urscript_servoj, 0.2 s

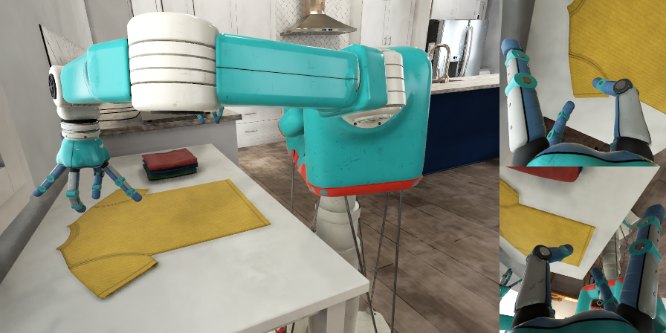R joints 47 76 -22 114 -68 95 61, 385 -300 217, -6 41 -91, -98 16 13, 42, tips 0 -28 123, 94 0 110, 0 28 123, -94 0 110. L joints 91 52 -80 81 -87 81 -41, 571 233 153, 14 1 -99, 2 -100 0, 42, tips 0 28 123, 94 0 111, 0 -28 123, -94 0 110. Torso joints 384. Base. Camera 256 746 374, -1 -95 -32, -100 2 -6
servoj([0.8275, 1.3239, -0.3781, 1.9864, -1.1825, 1.6644, 1.0634]) # right
rq_move(170) # right
set_thumb([0.000, -0.028, 0.123]) # right
set_index([0.094, 0.000, 0.110]) # right
set_middle([0.000, 0.028, 0.123]) # right
set_ring([-0.094, 0.000, 0.110]) # right
servoj([1.5820, 0.9120, -1.3938, 1.4188, -1.5225, 1.4139, -0.7191]) # left
rq_move(170) # left
set_thumb([0.000, 0.028, 0.123]) # left
set_index([0.094, 0.000, 0.111]) # left
set_middle([0.000, -0.028, 0.123]) # left
set_ring([-0.094, 0.000, 0.110]) # left
set_torso([0.384])
set_base([0.000, 0.000, 0.0000])

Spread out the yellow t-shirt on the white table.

servoj([0.8662, 1.2461, -0.4152, 1.9773, -1.2187, 1.6748, 0.9748]) # right
set_thumb([0.000, -0.027, 0.123]) # right
set_index([0.097, 0.000, 0.108]) # right
set_middle([0.000, 0.028, 0.124]) # right
set_ring([-0.097, 0.000, 0.108]) # right
rq_move(169) # left
set_thumb([0.000, 0.028, 0.124]) # left
set_index([0.097, 0.000, 0.108]) # left
set_ring([-0.097, 0.000, 0.108]) # left
set_base([0.000, 0.000, -0.0006])
